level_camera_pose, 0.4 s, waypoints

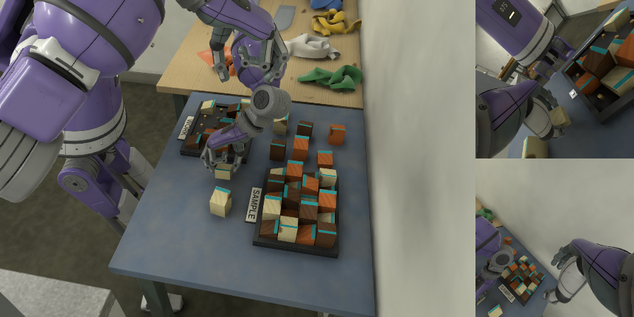R 11 321 504, 1 100 0, 100 -1 5, 51, tips 15 14 124, 24 80 126, 6 80 125, -10 40 66. L -40 687 649, -4 97 -23, 98 0 -19, 32, tips 16 -23 124, 24 -71 125, 6 -71 125, -10 -40 61. Base. Camera 730, -1 71 70, 100 1 0
R503580376501600500600499505051t500500500i500500500m500500500r500500500 L490672412496597477598500481032t500500500i500500500m500500500r500500500 B500500500

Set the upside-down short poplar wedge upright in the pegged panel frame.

Rr500500499 L488656434510597478592500540017t502478494i499512498m500512496r500499496
